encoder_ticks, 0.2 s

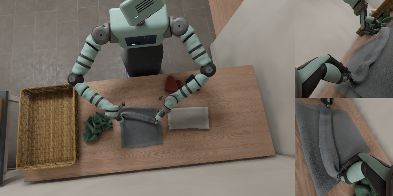R joints 69 55 -64 92 94 -85 58, 541 -199 32, -36 -12 -93, 88 28 -38, 3, tips 12 32 104, 16 47 104, 4 48 105. L joints 77 49 -87 93 2 -23 96, 605 43 46, 36 -31 -88, -66 58 -47, 0, tips 14 -34 105, 20 -41 105, 4 -40 105. Torso joints 213. Base. Camera 659 -4 1186, -20 1 -98, 10 99 -1
2836,2673,1323,3090,3117,1081,2711,3,12,32,104,16,47,104,4,48,105,2920,2606,1056,3105,2076,1788,3142,0,14,-34,105,20,-41,105,4,-40,105,213,0,0,2048

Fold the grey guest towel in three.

2836,2673,1323,3090,3117,1081,2711,0,15,50,96,16,36,100,4,43,102,2920,2606,1056,3105,2076,1788,3142,0,14,-50,99,17,-31,101,4,-36,103,213,0,0,2048
